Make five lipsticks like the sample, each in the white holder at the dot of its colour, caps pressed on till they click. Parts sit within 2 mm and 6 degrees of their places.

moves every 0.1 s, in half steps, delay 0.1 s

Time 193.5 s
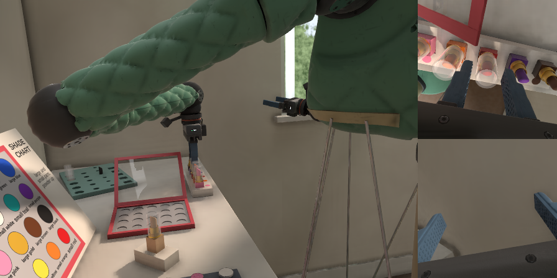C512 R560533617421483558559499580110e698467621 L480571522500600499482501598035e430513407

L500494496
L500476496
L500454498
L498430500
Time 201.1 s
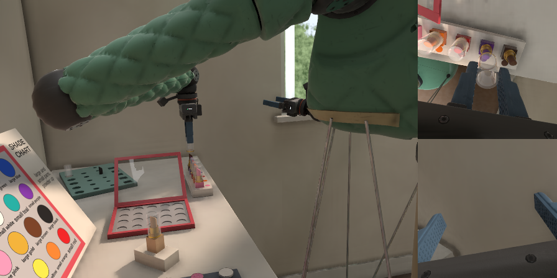C512 R560533617421483558559499580110e698467621 L478557533500600500482500598025e427507418

L502504496
hold
hold
L500512498
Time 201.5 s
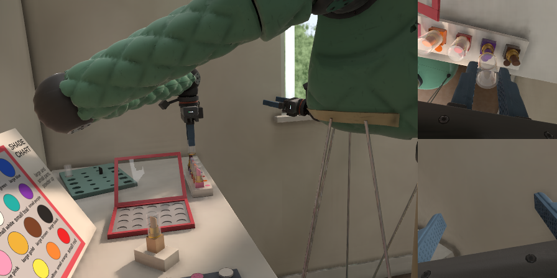C512 R560533616421483558559499580110e698467621 L478558533500600500482501598025e428508418

L500528500
L500536500
L500536498
L500530496
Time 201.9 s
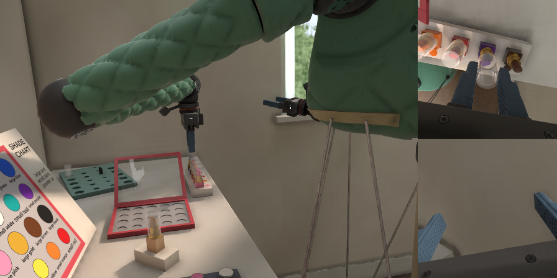C512 R560533617421483558560499580110e698467621 L478565534500600499482501598025e429511418

L500522496
L500516498
L500514498
L500512498e501502506
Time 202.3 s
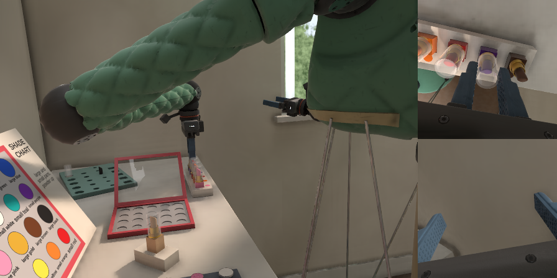C512 R560533616421483558559499580110e698467621 L478570533500600499482501598025e430514417

L500512498
hold
hold
L500498498
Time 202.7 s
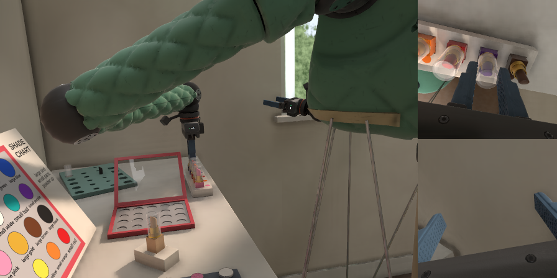C512 R560533616421483558559499580110e698467621 L478571533500600499482501598025e430514417

L500490496
L500488496
hold
hold
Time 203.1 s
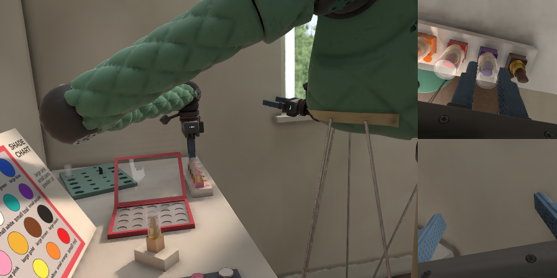C512 R560533617421483558560499580110e698467621 L478570533501600500482501598025e430513417

hold
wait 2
L500502498
L500508498
hold
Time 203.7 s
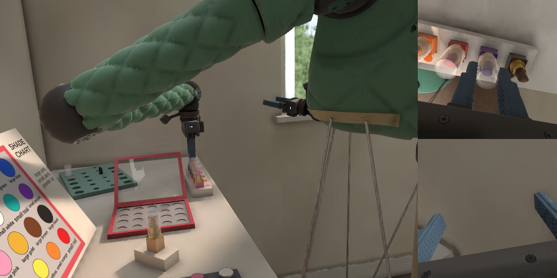C512 R560533617421483558559499580110e698467621 L478570533500600500482501598025e430513417

L500500498500500500514
L500500498500500500510
hold
hold
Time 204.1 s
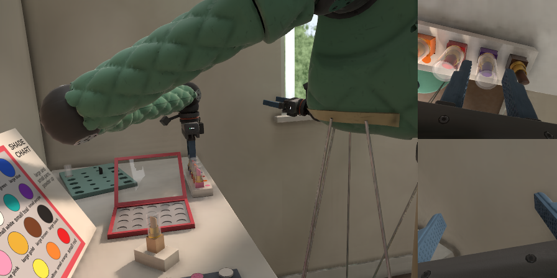C512 R560533617421483558559499580110e698467621 L478572533500600499482501598039e430514417

L500494498
L500478496
L500458498
L490436501e487470510
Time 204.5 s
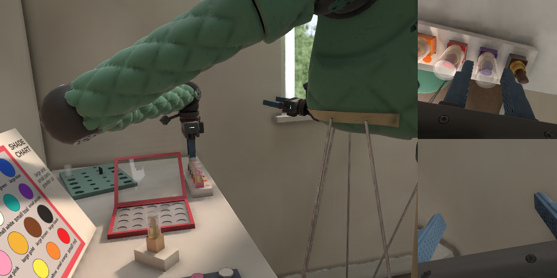C512 R560533617421483558560499580110e698467621 L478570533500600499482501598035e430513417

L476424501e483460508
L447434506e484462502
L418454512e485464494
L402478512
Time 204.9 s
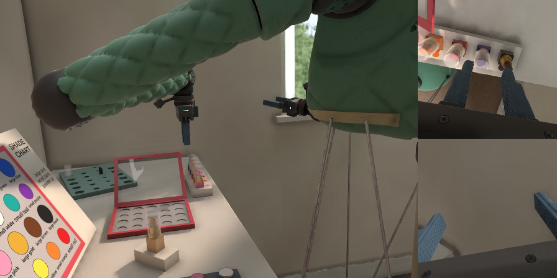C512 R560533617421483558559499580110e698467621 L472556535500600500482500598035e427506417

L398490514
L400500514
L398502514
L400504514e495486507
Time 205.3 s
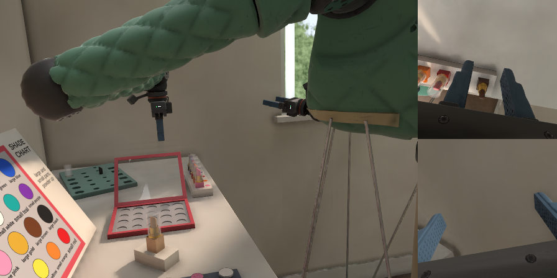C512 R560533617421483558560499580110e698467621 L450554538501600499482501598035e425501414

L398504514e494484513
L398504514e496488518
L400506514e499494524
L402506514e501494528
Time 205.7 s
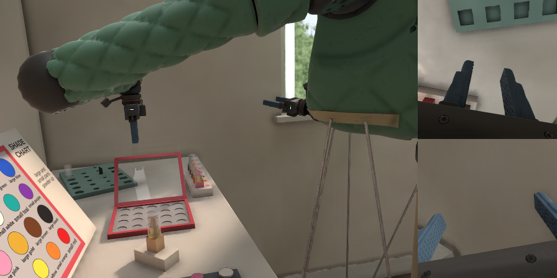C512 R560533617421483558560499580110e697467621 L427555542501600499482501598035e423498415

L399508516e500492532
L404510515
L402512514
L400514514
